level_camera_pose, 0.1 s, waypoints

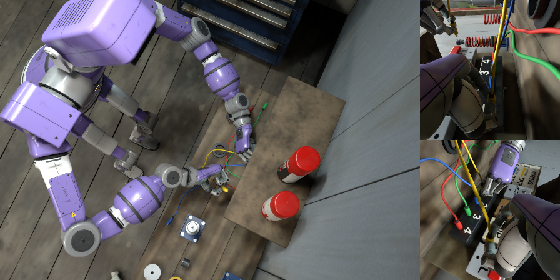R 91 1164 165, 65 51 -56, 58 14 80, 1, tips 17 35 107, 20 57 109, 7 45 62, -11 43 56. L 216 1262 289, 68 46 -57, 46 34 82, 2, tips 18 -34 107, 19 -55 109, 6 -45 62, -11 -43 56. Base. Camera 1320, 3 96 28, 100 -3 0
R523791291565551444558514580001t500500500i500500500m500500500r500500500 L554815322568546443546534582002t500500500i500500500m500500500r500500500 B500500500

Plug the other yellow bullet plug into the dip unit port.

R523791291565551444559514580000t502512493i501488493 L556815322568546443546534582000t501479486i506522482r500500499
